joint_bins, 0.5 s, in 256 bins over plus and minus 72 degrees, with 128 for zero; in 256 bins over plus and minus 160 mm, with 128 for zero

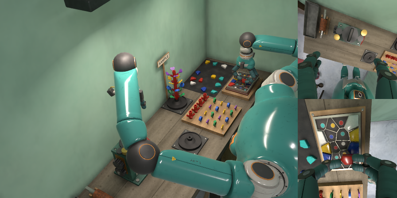R joints -39 64 68 127 -90 99 22, 200 -535 63, 1 0 -100, -96 29 -1, 22, tips 0 -22 130, 12 18 130, -12 17 130. L joints 131 49 -62 79 -72 114 -23, 501 79 308, 0 0 -100, 0 -100 0, 126, tips 0 75 145, 12 -74 147, -12 -74 147. Torso joints 399. Base. Camera 78 821 1080, 34 -70 -63, -93 -34 -13

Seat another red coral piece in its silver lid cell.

126 123 129 134 127 128 124 15 128 128 128 128 128 128 128 128 128 128 128 128 128 128 128 128 255 128 128 128 128 128 128 128 128 128 128 128 128 128
